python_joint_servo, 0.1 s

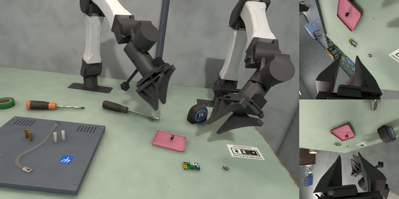R joints 43 9 107 19 72 -17, 359 35 114, 28 68 -67, -92 39 0, 50. L joints -1 2 118 23 58 23, 425 201 102, 51 -52 -68, -4 78 -63, 40. Camera 945 50 406, -90 -7 -43, -12 99 9
right.servo_j([0.755, 0.153, 1.868, 0.333, 1.262, -0.290])
right.gripper.move(0.050)
left.servo_j([-0.017, 0.042, 2.068, 0.400, 1.010, 0.402])
left.gripper.move(0.040)

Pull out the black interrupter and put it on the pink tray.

finish()
